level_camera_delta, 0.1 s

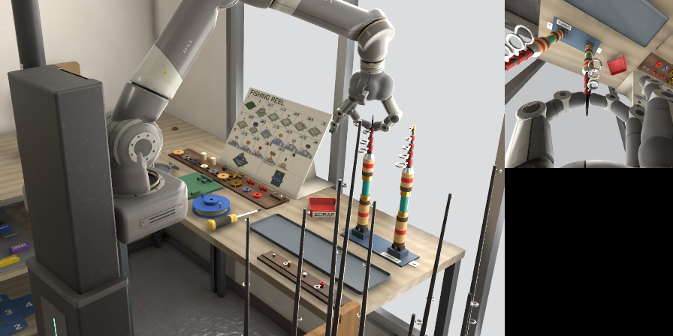R 326 517 1493, 12 97 23, -88 0 47, 5, tips 0 -17 158, 30 96 176, 0 11 160, -30 98 176. Base. Camera 856, 1 39 92, 100 -1 0

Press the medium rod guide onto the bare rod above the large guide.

R500506500500500500495t500505497i500500500m500491495r500500500 B500500500
